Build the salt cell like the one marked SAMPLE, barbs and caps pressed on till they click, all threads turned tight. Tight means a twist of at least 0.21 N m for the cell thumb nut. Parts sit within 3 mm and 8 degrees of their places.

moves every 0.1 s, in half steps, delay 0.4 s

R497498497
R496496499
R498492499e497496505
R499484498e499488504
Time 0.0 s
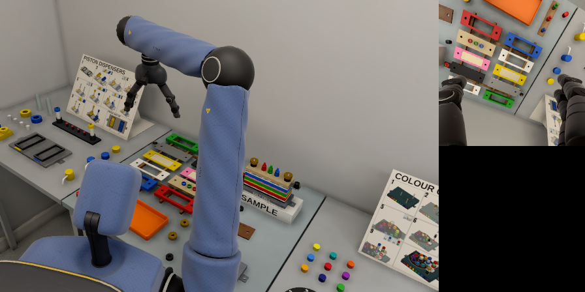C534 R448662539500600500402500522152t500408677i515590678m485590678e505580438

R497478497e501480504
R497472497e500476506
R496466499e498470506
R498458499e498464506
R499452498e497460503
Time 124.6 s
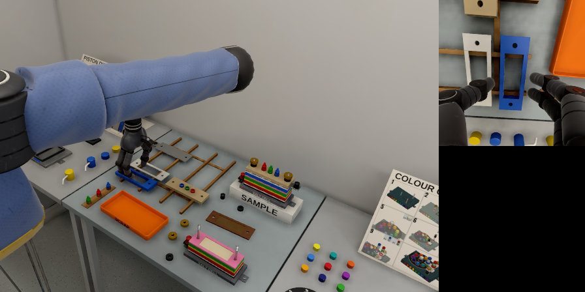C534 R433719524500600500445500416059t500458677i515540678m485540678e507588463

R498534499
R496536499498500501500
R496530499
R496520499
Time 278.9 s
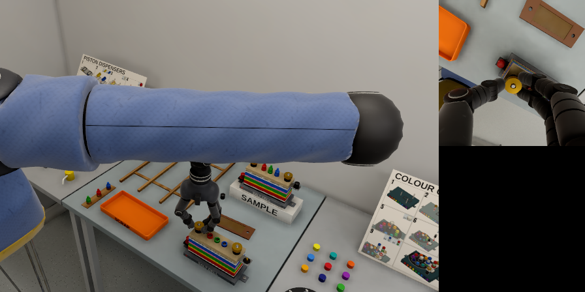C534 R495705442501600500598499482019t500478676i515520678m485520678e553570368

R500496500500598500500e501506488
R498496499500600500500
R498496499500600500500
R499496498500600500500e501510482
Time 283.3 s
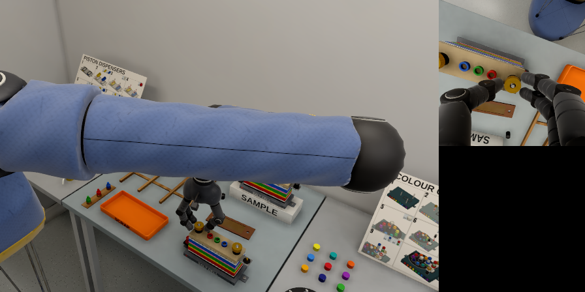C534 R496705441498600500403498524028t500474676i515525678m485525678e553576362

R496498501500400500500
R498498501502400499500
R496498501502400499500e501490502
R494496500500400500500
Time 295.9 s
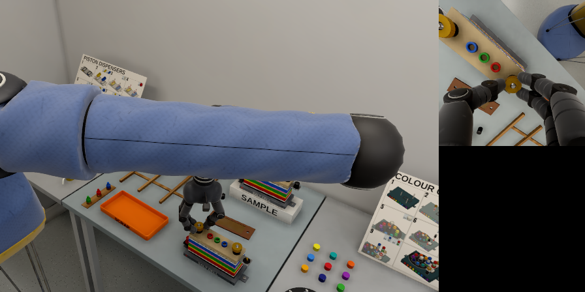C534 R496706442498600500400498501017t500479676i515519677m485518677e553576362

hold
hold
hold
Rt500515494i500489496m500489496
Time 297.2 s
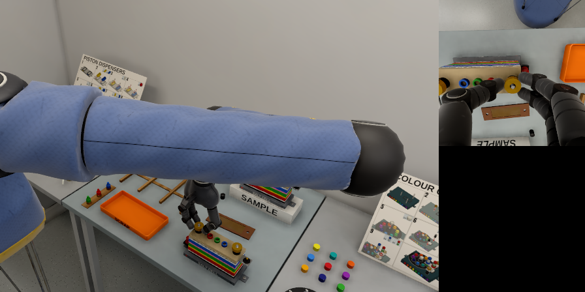C534 R495706441499600501421498562023t500476676i515521678m485522678e553578361

Rt500508498
Rt500509497i500494498m500493498
Rt500510496i500493497
Rt500511496i500492497m500492497
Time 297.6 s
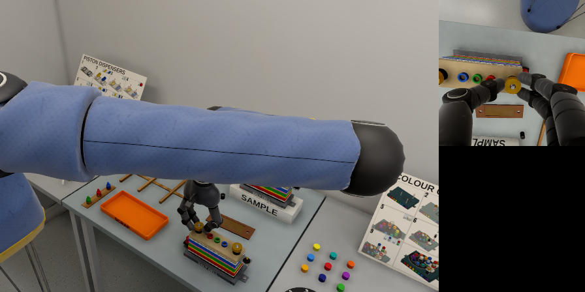C534 R495706441498600501414498551020t500477676i515519677m485520678e553578361

R498496499500504500500t500514495i500490497m500489496
R498498499500536500500t500523490i500483493m500482493e500498492
R496498499501570498500t500528487i500479491m500478491
R496498499501586498500i500479491m500477490
R496498499500584500500e501504488
R498498501500554500500t500528487
R501498502500520500500i500483493m500476490
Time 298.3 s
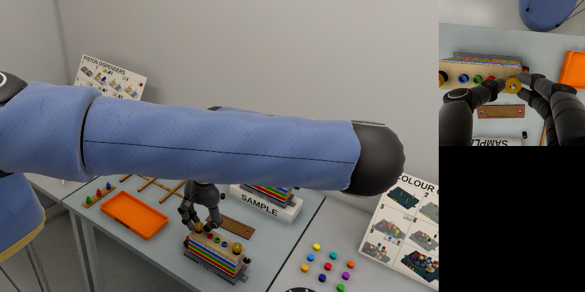C534 R496706441498600501420498560018t500478676i515518677m485520678e553577361

hold
hold
R501496502500514500500
R501496502500526500500
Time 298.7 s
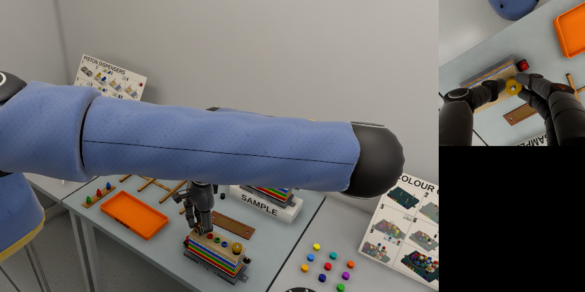C534 R495706441499600502461498592015t500479676i515514676m485520678e553578360

R501498502500530500500i500486494m500474490
R503496503501528498500
R503496503501518498500
R506498502i500489495m500472488
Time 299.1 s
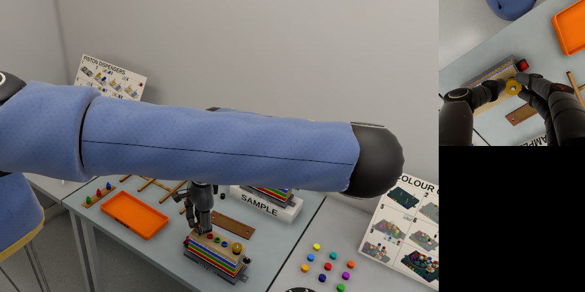C534 R495706441499600502465498594015t500479676i515514676m485521678e553578360

hold
hold
Rt500514495i500495498m500485495
Rt500499500i500499500m500499500
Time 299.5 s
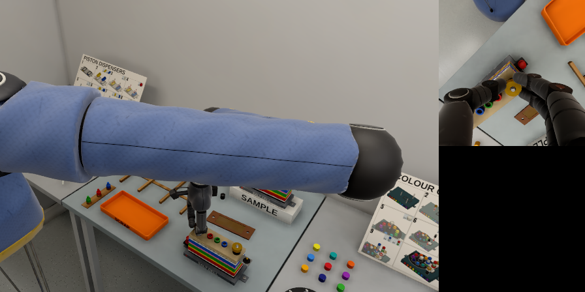C534 R494706441500600502482498598014t500480675i515511675m485522678e553579360

Rt500499500i500501500m500501500
Rt500498500i500503500m500502500
Rt500497500i500504500m500503500
Rt500494500i500512501m500505500
Rt500494500i500516501
R505496503t500497500i500517502m500501499
Ri500509501
Rt500500501i500502501
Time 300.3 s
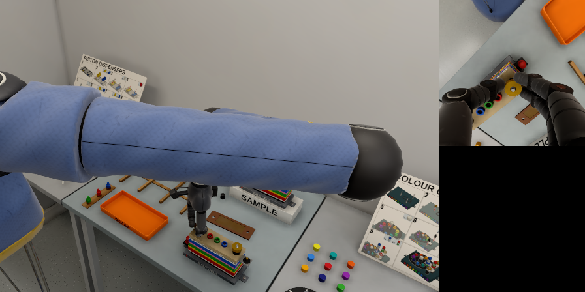C534 R494706441499600502483498598020t500476676i515512676m485525679e553579360

R494494498500494500500i500498501
R496494499500484500500
R498494499500476500500
R498494499500472500500
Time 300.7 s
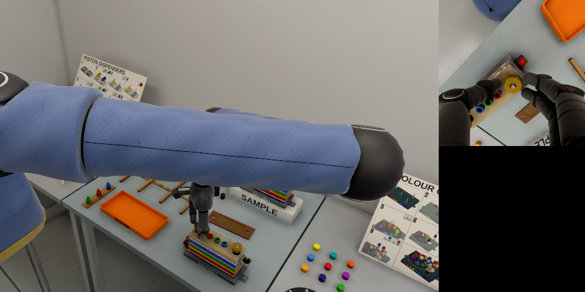C534 R496706441500600502483498599034t500471676i515529677m485528678e553579360

R498494499500476500500
hold
hold
R496498499
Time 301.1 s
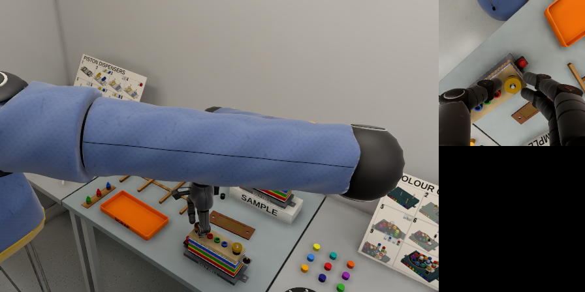C534 R495706441499600502473498596033t500471677i515527678m485527678e553579359

hold
hold
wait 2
R498498499
hold
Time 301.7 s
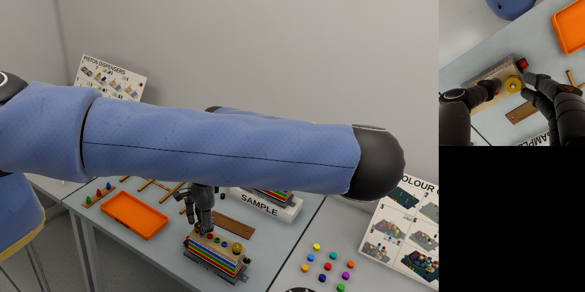C534 R495705441499600502463498593033t500471677i515527678m485527678e553579359

hold
R496498499
R496494499
R496478499e499484496
R491460504t500503500i500497500m500497501
R465450515500496500500t500504499i500497499m500499500
R438454529500490500500t500503500i500497500m500497500
R417468540500480500500t500503499i500497499
R404482549500474500500t500506498i500495499m500495499e489496611
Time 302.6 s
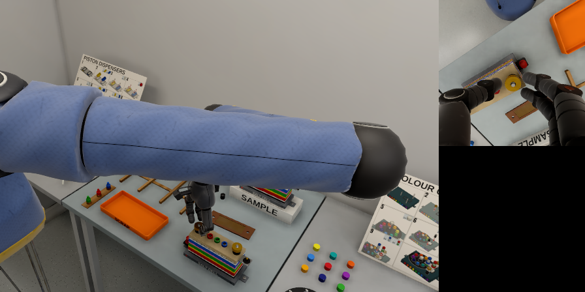C534 R495703441499600502463498593033t500471677i515527678m485527678e553578359

R400494548500470500500t500499500i500500501m500499500e483502618
R400500548500468500500t500498501i500501501e479508617
R399504545501466502500e473514611
R399508545501464502500e466520611
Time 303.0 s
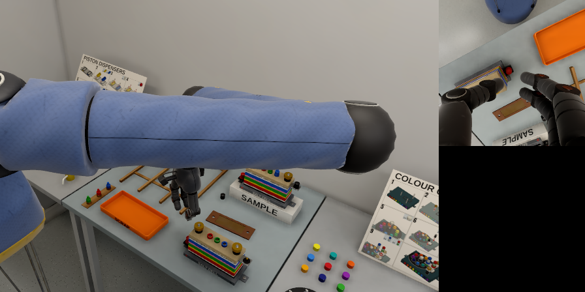C534 R482695448499600502454497589026t500476676i515523678m485524678e553574371

R403510546501464502500e461520608
R400512548501462502500e457520607
R402514548501462502500e452522601
R402518548503464503500e448524596
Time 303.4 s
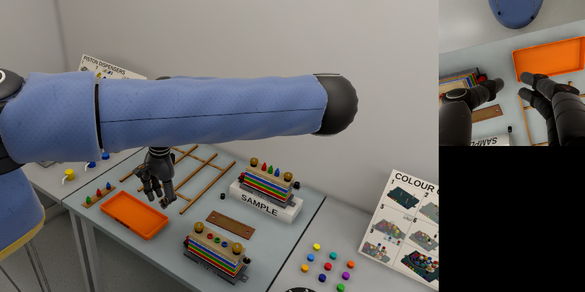C534 R461696459498600502434497575026t500475677i515523678m485523678e548575399

R403520546503464503500e443530590
R405522547502464501500e441530590
R403526546501466502500e434536586
R403530546501468502500e433536579
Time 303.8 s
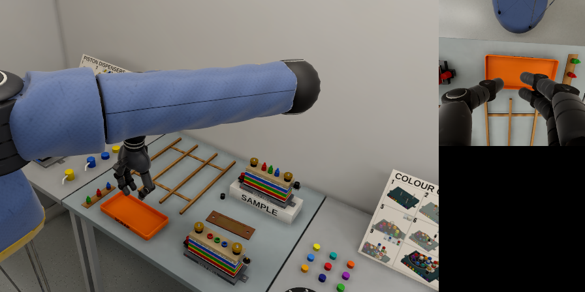C534 R441699469496600502416496554026t500475677i515523678m485523678e538579425

R407532546501470502500e433532573
R410538544501474502500
R417544538502482501500
R427546532502490501500
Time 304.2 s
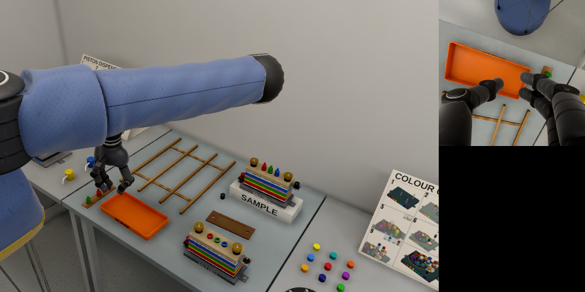C534 R420705480494600501405494530026t500475677i515523678m485523678e523585446

R451544522
R474536512
R489520503
hold
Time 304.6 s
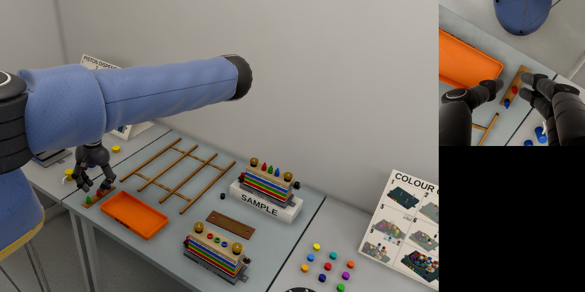C534 R402714489494600500401494514026t500475677i515523678m485523678e507593462

hold
hold
R494510498
R494522498
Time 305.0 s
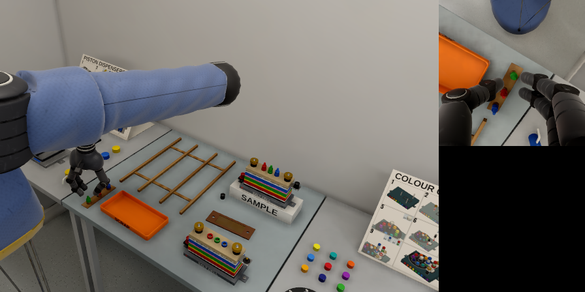C534 R397720491493600500401493513026t500475677i515523678m485523678e501600466

R495530497e499520496
R497530497e499518496
R496526499e499516496
R498518501
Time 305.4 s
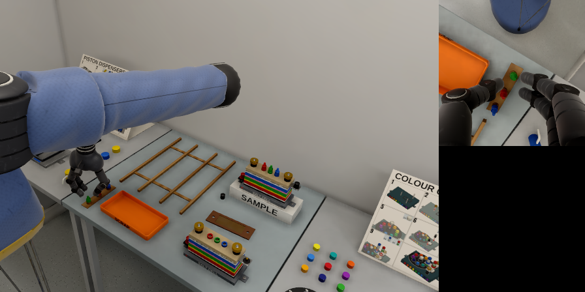C534 R397722491493600501401493513026t500475677i515523678m485523678e501601466

R498508499
hold
hold
Rt500505500i500495500m500496500
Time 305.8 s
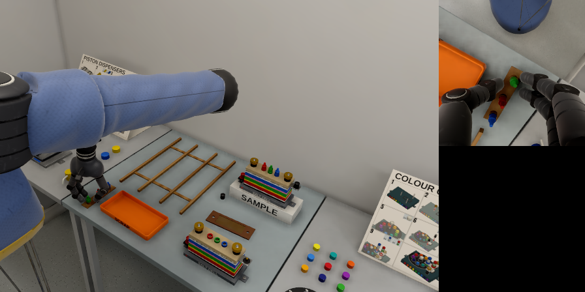C534 R397728491493600501401493513026t500475677i515523678m485523678e500605466

Ri500494500
Rt500505500m500495500
Rt500502499i500498499m500499500
Rt500504499i500497499m500497500
Rt500505500i500495500m500495500
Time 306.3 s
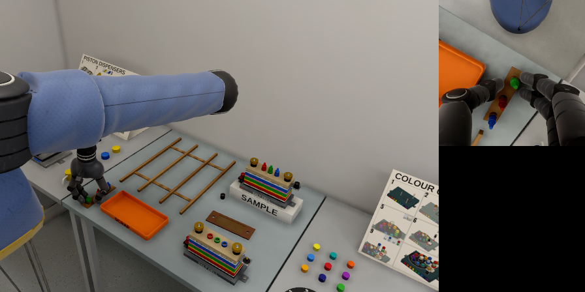C534 R397729491493600501401493513024t500476677i515523678m485523678e500605466

hold
Rt500504500i500496500m500495500
Rt500505500i500495500m500495500
Rt500499500i500499500m500495500
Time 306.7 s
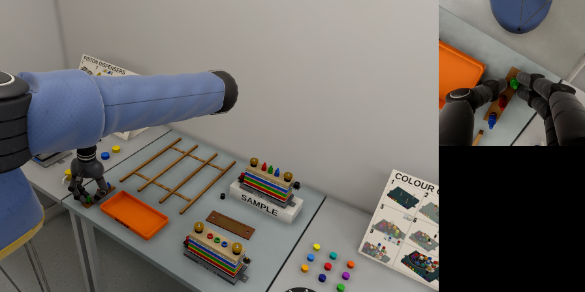C534 R397729491493600501401493513015t500481676i515517678m485519678e500605466

Rm500495500
Rt500501500i500498499m500498500
Rt500506498i500496498m500499499
Ri500496499m500500499
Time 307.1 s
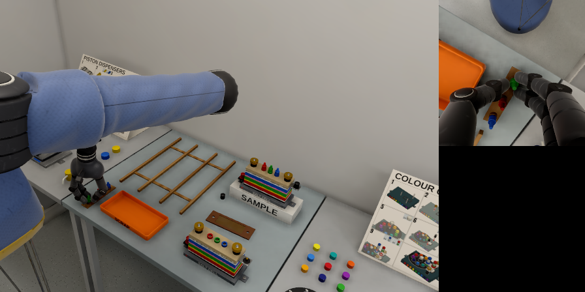C534 R397729491493600501401493513005t500486677i515514679m485513678e500605466

hold
R496490499t500503499
R496480499m500498499
R498470499
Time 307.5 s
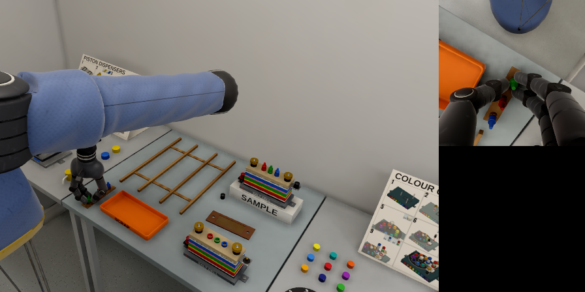C534 R397729491493600501401493513004t500485677i515513678m485511678e500605466

R498466499
R498466501
R498474501
R498484499t500504499
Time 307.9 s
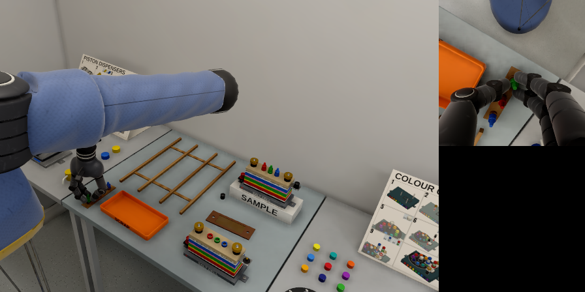C534 R397727491493600501401493513003t500486676i515513679m485511678e500604466

hold
hold
R496498499
R499496498m500498499
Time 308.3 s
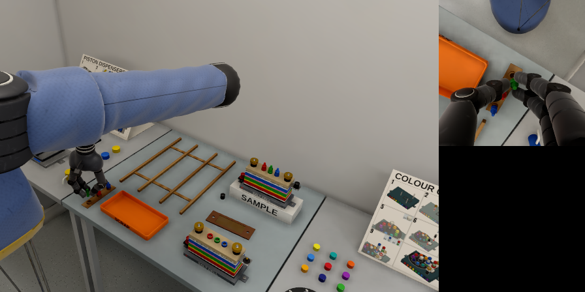C534 R397721491493600501401493513003t500486676i515513679m485511678e501600466

R505480495
R518464488i500495498
R541454478500496500500e545458471
R563450465500490500500e562452452
R582452458500484500500e575448435
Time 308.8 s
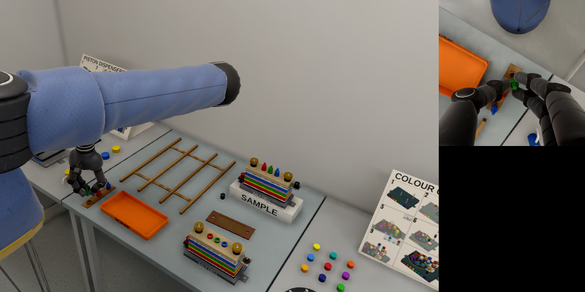C534 R397720491493600501401493513003t500486677i515513679m485511678e501600466

R587458453498476499500
R591462452499472498500
R591466452499470498500
R593470453499468498500
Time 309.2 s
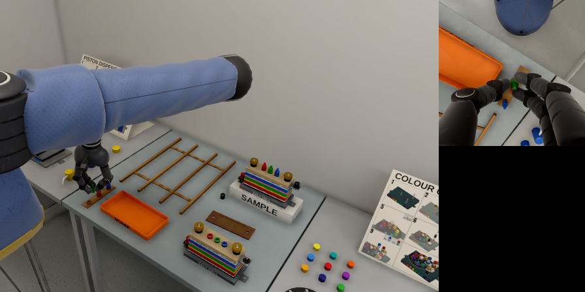C534 R406711487493600501401493510003t500486677i515513679m485511678e509592461

R594474451499466498500e567458404
R592474450499466498500
R594476451499464498500
R594478451501464498500
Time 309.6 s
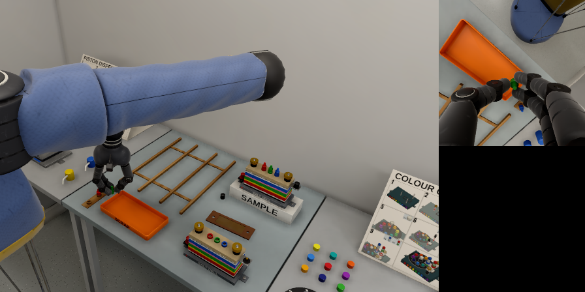C534 R425703476494600500401494491003t500486677i515513679m485511678e525582444

R594480451501464498500e549472385
R596482449501464498500
R593484453501466498500
R596484449499466496500e533480378
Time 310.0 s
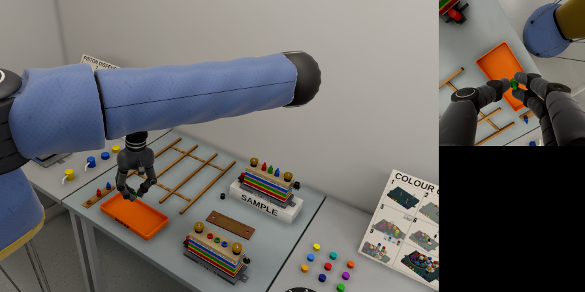C534 R446698466495600498406495465003t500486677i515513679m485511678e539574422

R594488451499468496500e525482383
R596490451501468498500e519488375
R596494449501470498500e516492370
R597498447501472498500
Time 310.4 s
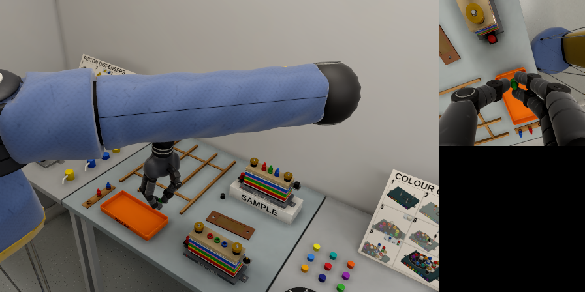C534 R467695455496600498419496442003t500486677i515513679m485511678e549569396

R596504451501474498500
R587518455501484498500
R570526463
R544532476
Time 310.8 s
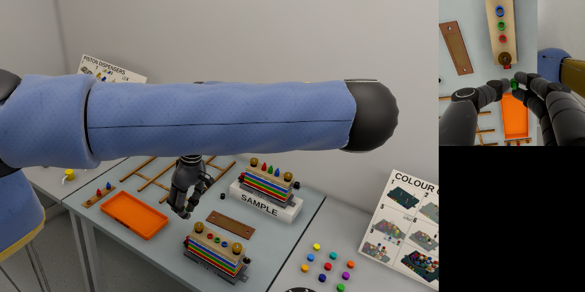C534 R488693444498600498434497425003t500486677i515513679m485511678e553566370

R517532490
R501524498
R498512499e499502502
R496502499
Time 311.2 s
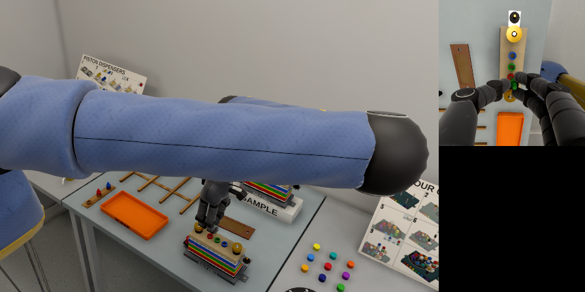C534 R507697434498600498444497417003t500486677i515513679m485511678e553568349

hold
R496496499
hold
hold
